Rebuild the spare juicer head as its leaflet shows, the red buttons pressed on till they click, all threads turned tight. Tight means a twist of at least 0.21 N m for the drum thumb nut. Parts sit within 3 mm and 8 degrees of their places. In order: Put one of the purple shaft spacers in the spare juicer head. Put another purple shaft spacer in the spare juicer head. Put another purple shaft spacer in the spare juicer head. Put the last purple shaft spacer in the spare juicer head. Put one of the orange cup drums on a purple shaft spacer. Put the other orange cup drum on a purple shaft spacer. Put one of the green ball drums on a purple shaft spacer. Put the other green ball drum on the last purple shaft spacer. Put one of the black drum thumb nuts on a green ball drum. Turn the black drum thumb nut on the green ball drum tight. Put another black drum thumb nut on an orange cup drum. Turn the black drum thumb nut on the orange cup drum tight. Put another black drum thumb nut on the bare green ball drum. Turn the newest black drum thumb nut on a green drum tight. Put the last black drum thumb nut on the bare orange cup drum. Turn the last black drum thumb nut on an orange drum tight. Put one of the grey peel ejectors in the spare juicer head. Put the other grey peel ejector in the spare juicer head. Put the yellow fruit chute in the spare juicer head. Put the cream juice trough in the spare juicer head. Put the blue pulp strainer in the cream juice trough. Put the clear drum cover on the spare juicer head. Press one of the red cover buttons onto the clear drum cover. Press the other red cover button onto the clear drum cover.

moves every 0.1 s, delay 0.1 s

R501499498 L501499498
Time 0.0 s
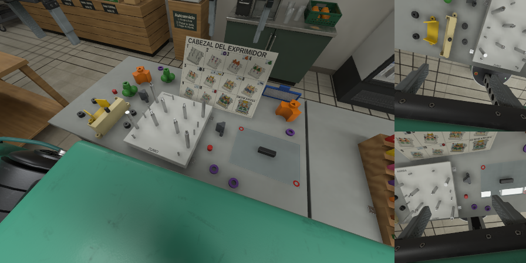C557 R525544353500600500595500469110e596502294 L407543351500600500595500469110e356511277

hold
L499500498
L497501498500499500500
L496503498500498499500
L494505497500497499500e496506497
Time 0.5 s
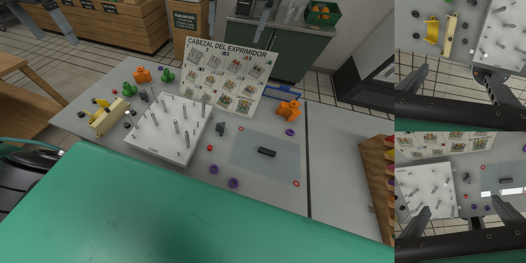C557 R525544353500600500595500469110e596502294 L406544351501600500595499470110e355513277

L492507497500497499500e496507496
L491509497500497498500e495511496
L491511497500497498500e494513496
L491513497500496498500
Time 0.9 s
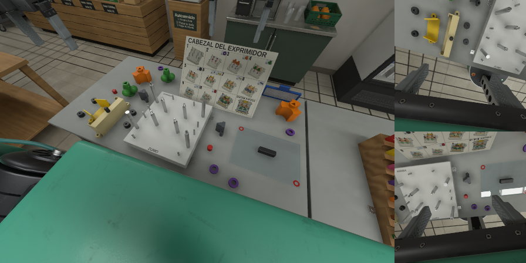C557 R525543353500600500595500469110e596502294 L402548350504600500597496475110e352518274

L491515497499496497500
L492517498499496497500e493520499
L494518498499496497500e493523501
L496520499499497497500e494524503
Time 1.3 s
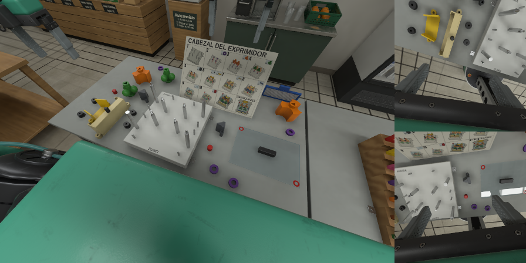C557 R525544353500600500595500469110e596502294 L398556350509600499598491481110e349526273

L498521500499498497500e494525503
L501522500499498497500e495526505
L505522501499499498500e497525509
L508522503498500498500e498527513
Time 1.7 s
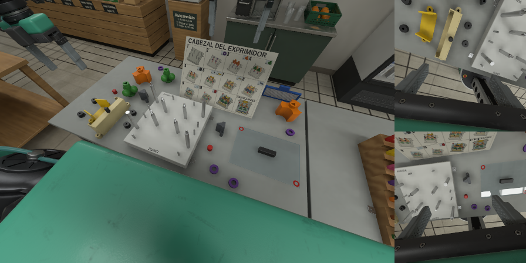C557 R525544353500600500595500469110e597503294 L398566351513599498598486483110e347536274

L511522504498500498500e500525516
L513520505e501522516
L515518505500501499500e502519516
L518516505500502499500e503519519
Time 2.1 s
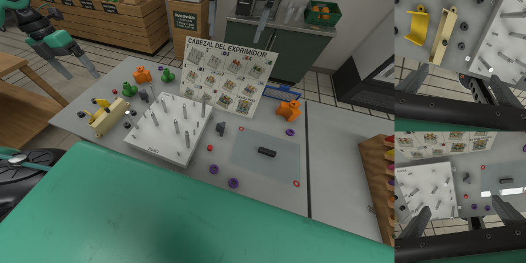C557 R525544353500600500595500469110e597502294 L403576354516599496597484483110e347546280

L519514505500503500500e504515520
L520512506500503501500e505511521
L520511506500503502500e507509521
L520509505500503502500e507507521
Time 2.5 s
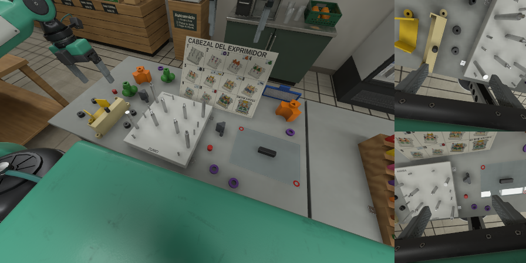C557 R525543353500600500595500469110e596502294 L412582357514599495597485479110e349551288

L519506505501503502500e508505520
Re499500501 L518504505502503503500e508501519
L516503505502503504500e508500518
Re498501501 L516501505502503504500e508497518
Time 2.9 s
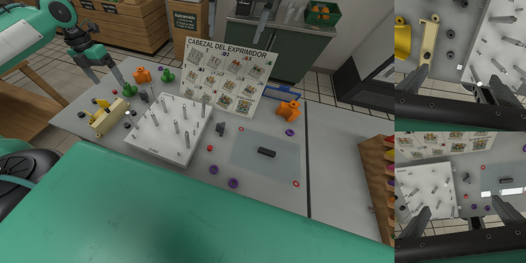C557 R525544353500600500595500469110e597503294 L419585360510599496596489475110e352553295

L515501504502503504500e509496516
Re498501500 L512499503502503503500e507495513
L510499502502502503500e506494510
L508498502502501503500e506494510
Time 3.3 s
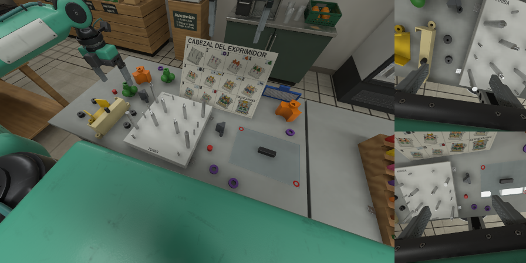C557 R525544353500600500595500469110e596502294 L424585362504600498595495471110e355550301

L506499502501501503500e505496509
L505499501501501502500e504495506
L504498500501501502500
L503498499
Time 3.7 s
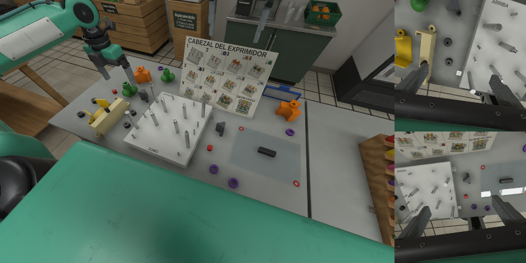C557 R525544353500600500595500469110e596502294 L426585363501600500595499469110e357548303

L502499499
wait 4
L501498498
L501498497
L501498497
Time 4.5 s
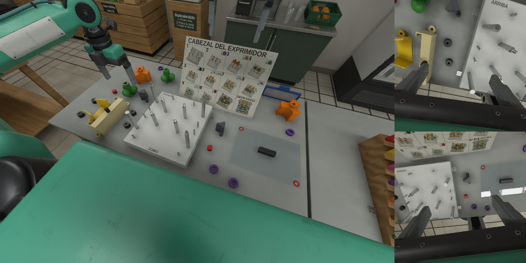C557 R525544353500600500595500469110e596502294 L427585363500600500595500469110e357548304

L501498498
hold
hold
R500507493499503500500
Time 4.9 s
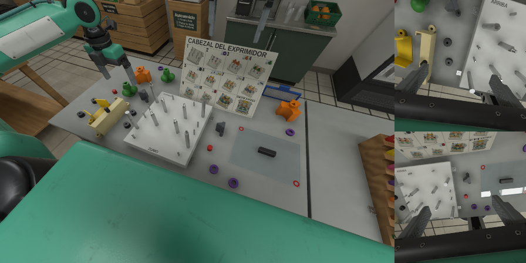C557 R525544353500600500595500469110e596502294 L427584363500600500595500469110e357548304

R499516487498507501500
R499526480497512502500
R499533475496516502500
R499538471496518503500
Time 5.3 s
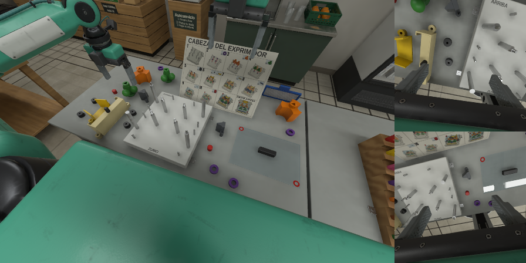C557 R524555346498600496588500453110e601505293 L427584363500600500595500469110e357548304

R497540470496518503500
R497542469495519504500
R497541470495519504485e516513498
R497542470496519504500e516512497
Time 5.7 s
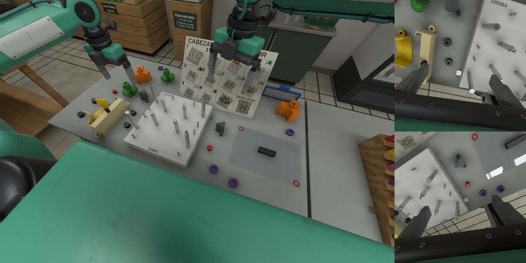C557 R522573333491599490571500430107e609511292 L427584363500600500595500469110e357548304

R497541470496519505474e514513498
R497541470496519505500
R497541470497518505487
R497541471498518505500
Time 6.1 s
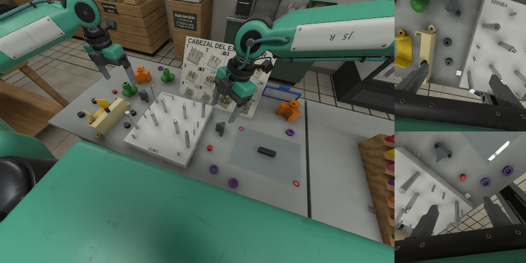C557 R521592320481598489549500413068e615516291 L427584363500600500595500469110e357548304

R497540471498519506500
R497540471498519506500e508511499
R497541472498519506500
R496542472499519505500
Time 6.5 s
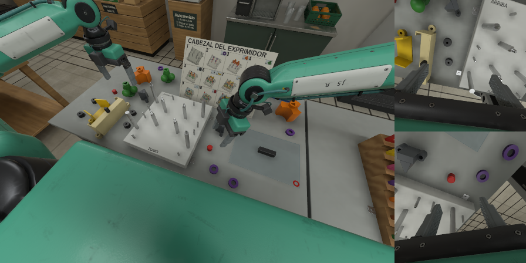C557 R519610308470595493522500402068e619522291 L426585363500600500595500469110e357548304

R497542472500519505497
R497539474500518506497
R498536475500517506500
R498528480500514504500
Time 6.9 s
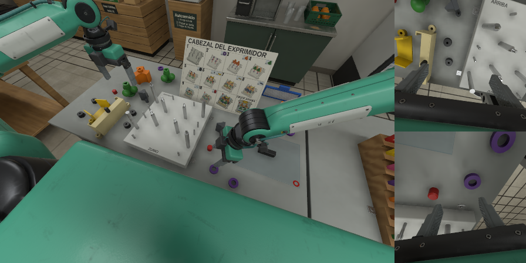C557 R518628297462592502495500400065e619530294 L427585363500600500595500469110e357548304

R499519486501510503500
R500509492
hold
hold
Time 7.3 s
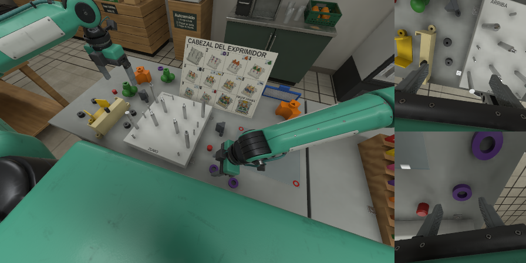C557 R517633293460591506486500401065e621538294 L426585363500600500595500469110e357548304

R500500499500500500500
R500501499
R499507496e497506503
R498513494e496512505
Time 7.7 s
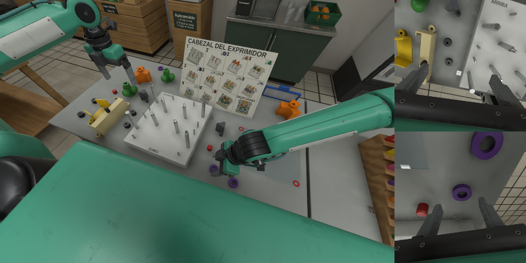C557 R517634293460591506486500401065e621539295 L426584363500600500595500469110e357548304

R498515495
R500513498
R501508499
hold
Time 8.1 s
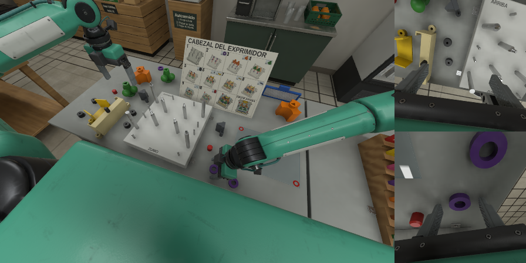C557 R516640292460591506486500401065e620545296 L427585363500600500595500469110e357548304

hold
R500499498500500500460
R500499498500500500460
R500500499500500500460
R501500499500500500462
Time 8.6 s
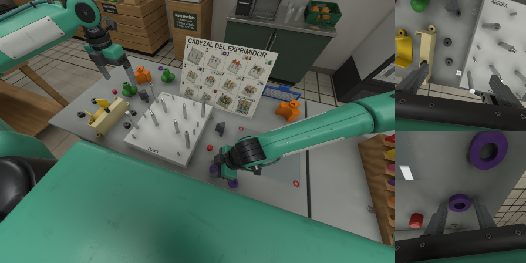C557 R516639292460591506486500401037e620545296 L426585363500600500595500469110e357548304

R501500499
hold
hold
R500490499
R500478499e498477498
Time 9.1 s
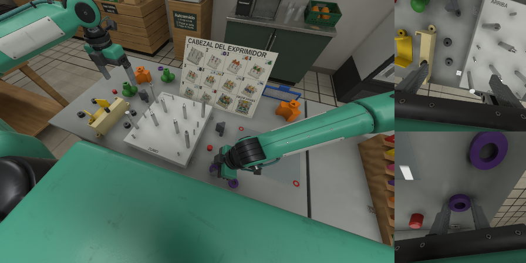C557 R516639292460591505486500401036e620544296 L427585363500600500595500469110e357548304

R498464500e496462496
R496454502
R493450504
R490448507
